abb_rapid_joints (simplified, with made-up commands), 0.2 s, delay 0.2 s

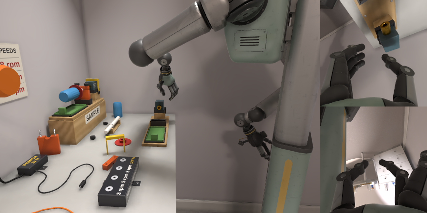R joints -42 15 -28 100 33 -94 87, -41 -223 717, -61 -17 -78, 10 -99 14, 25, tips 0 -22 145, 23 102 129, 0 21 146, -23 101 131. L joints 63 11 -73 88 -72 -27 -28, 515 -120 998, 15 -40 -90, 99 3 15, 40, tips 0 29 145, 23 -29 146, 0 -29 146, -23 -29 146. Torso joints 874. Base. Camera -83 851 1241, 54 -80 -27, -83 -56 -1
T_ROB_R: MoveAbsJ [-42.4,15.0,-28.1,100.0,32.8,-94.4,86.7], v10, fine, tool0;
T_ROB_R: g_MoveTo 24.8;
T_ROB_R: Set_thumb [0.0,-21.8,145.0];
T_ROB_R: Set_index [23.0,102.2,129.2];
T_ROB_R: Set_middle [0.0,20.6,146.4];
T_ROB_R: Set_ring [-23.0,101.0,130.7];
T_ROB_L: MoveAbsJ [62.7,10.9,-73.0,88.5,-72.1,-27.2,-27.5], v10, fine, tool0;
T_ROB_L: g_MoveTo 40.3;
T_ROB_L: Set_thumb [0.0,29.1,144.5];
T_ROB_L: Set_index [23.0,-28.8,146.4];
T_ROB_L: Set_middle [0.0,-28.9,146.3];
T_ROB_L: Set_ring [-23.0,-28.9,146.3];
Set_torso [874.4];
Set_base [0.0,0.0,0.0];

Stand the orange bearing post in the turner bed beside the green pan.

T_ROB_R: g_MoveTo 24.9;
T_ROB_R: Set_thumb [0.0,-22.0,144.6];
T_ROB_R: Set_index [23.0,101.7,130.0];
T_ROB_R: Set_middle [0.0,21.2,146.1];
T_ROB_R: Set_ring [-23.0,103.2,128.5];
T_ROB_L: MoveAbsJ [71.8,20.2,-82.7,92.9,-71.4,-21.8,-32.1], v300, fine, tool0;
T_ROB_L: g_MoveTo 42.2;
T_ROB_L: Set_thumb [0.0,31.1,144.5];
T_ROB_L: Set_index [23.0,-28.8,147.4];
T_ROB_L: Set_middle [0.0,-28.9,147.3];
T_ROB_L: Set_ring [-23.0,-28.9,147.3];
